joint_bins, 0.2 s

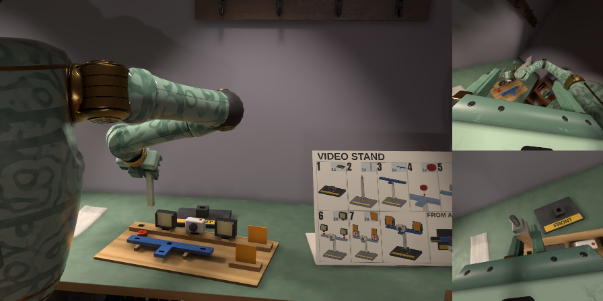R joints 72 59 -99 120 46 -96 -47, 491 -331 169, 66 -34 -67, -45 -89 1, 15. L joints 53 49 -31 119 -72 60 -32, 406 83 487, 3 -99 -10, -92 -7 39, 110. Torso joints 400. Camera -889 -308 626, 95 -17 -27, -17 -99 1

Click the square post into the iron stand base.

134 153 129 118 115 177 85 0 128 128 128 128 128 128 128 255 128
